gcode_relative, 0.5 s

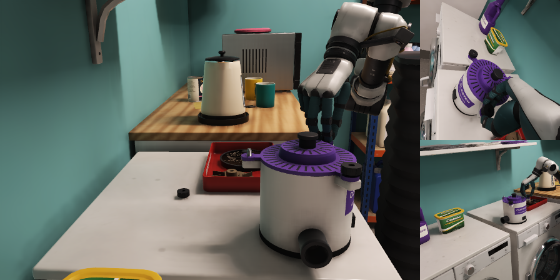R 439 -303 167, 1 1 -100, 91 -42 0, 20, tips 15 28 124, 25 62 126, 6 65 125, -10 43 56, -22 42 51. Base. Camera 1133 -267 354, -89 -35 -28, -36 93 -3

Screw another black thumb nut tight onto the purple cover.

G91 G1 X0.1 Y-0.4 Z-0.6 A0.0 B0.0 C-46.7 S5.4
M100 (thumb) 0.1 -1.7 0.9
M100 (index) 0.2 1.2 0.1
